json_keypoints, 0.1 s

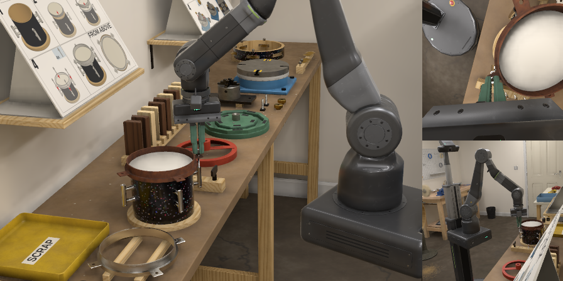R 448 145 995, 0 0 -100, 70 72 0, 4. Base. Camera -594 1350 1618, 60 -72 -36, -78 -63 -3
{"arm": {"points": [448.5, 144.8, 1114.8, 439.6, 135.9, 994.9, 456.6, 153.4, 994.8]}, "base": [0.0, 0.0, 0.000]}

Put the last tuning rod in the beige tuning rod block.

{"arm": {"points": [449.3, 145.5, 1118.3, 442.5, 137.4, 998.3, 455.2, 153.2, 998.2]}, "base": [0.0, -0.1, 0.000]}
